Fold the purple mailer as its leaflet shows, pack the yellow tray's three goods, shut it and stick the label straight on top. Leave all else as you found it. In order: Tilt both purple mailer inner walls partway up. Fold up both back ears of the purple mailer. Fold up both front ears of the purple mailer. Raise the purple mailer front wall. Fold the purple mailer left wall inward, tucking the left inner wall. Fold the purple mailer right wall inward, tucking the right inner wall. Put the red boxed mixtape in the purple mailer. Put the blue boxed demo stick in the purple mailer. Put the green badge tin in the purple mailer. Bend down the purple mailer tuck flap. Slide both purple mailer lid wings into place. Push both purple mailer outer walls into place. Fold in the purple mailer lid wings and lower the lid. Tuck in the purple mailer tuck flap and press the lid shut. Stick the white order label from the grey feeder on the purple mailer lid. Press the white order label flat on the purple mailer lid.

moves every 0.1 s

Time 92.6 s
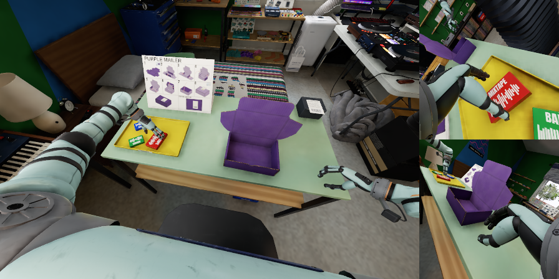C555 R605626294454588511466471590023t513521604i518558605m504557605e635534229 L426647359500600499407501536081t513510604i518413605m503411605e405583302 E510552

L500523499
L499515499
L500507499
L500501499
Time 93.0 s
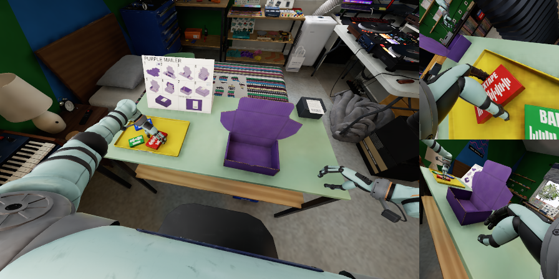C555 R604626294454588511466471590023t513521604i518558605m504557605e635534229 L426655359500600500407500536081t513510604i518413605m503411605e411585304 E510552

hold
hold
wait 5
Lt500497501i500504500m500504500
Li500504500
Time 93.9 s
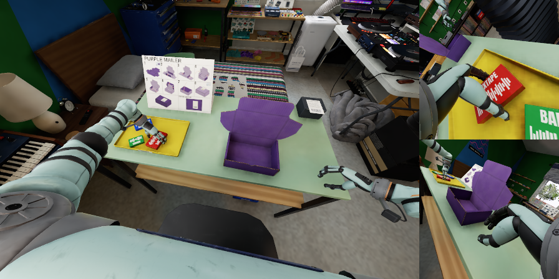C555 R604626294454588511466471590023t513521604i518558605m504557605e635534229 L426655360500600500407500536081t513509604i518414605m503412605e411585304 E510552

Li500503500m500504500
Lt500495501i500495499m500504500
Lm500504500
Lt499500500m500505500
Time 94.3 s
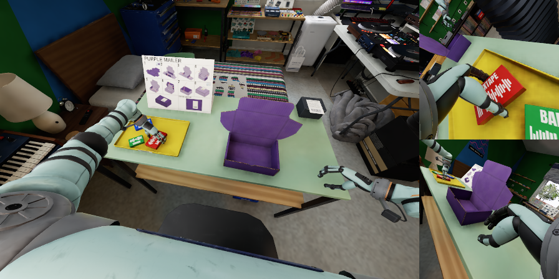C555 R604626294454588511466471590023t513521604i518558605m504557605e635534229 L426655360500600500407500536076t513506605i517418606m503416605e411585304 E510552

Lt500502500m500505500
Lm500505500
Lm500505500
Lm500505500
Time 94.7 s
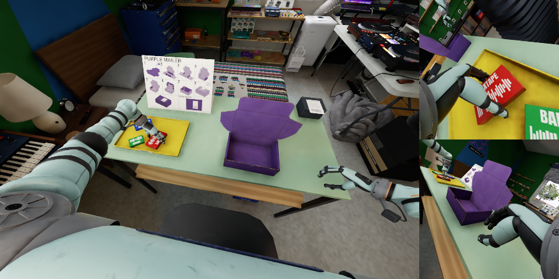C555 R604626294454588511466471590023t513521604i518558605m504557605e635534229 L426655360500600500407500536075t513506604i517415605m503423605e411585304 E510552

Lm500505500
Lt500495501i500501500m500501500
L499498500t500486503i500506502m500502500
Lt500478502i500511502m500504499
Lm500507499
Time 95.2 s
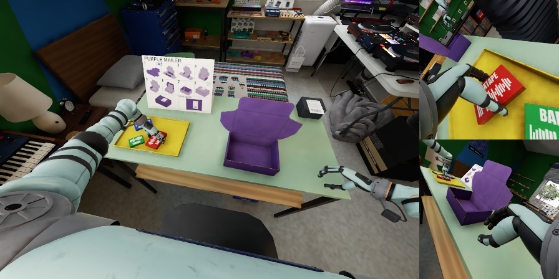C555 R605626294454588511466471590023t513521604i518558605m504557605e635535229 L426655360500600500407500536068t513502606i517420607m503422606e411585304 E510552

Lt500484501i500507501m500510499
Li500507501m500512499
Lt499486501
L500496498
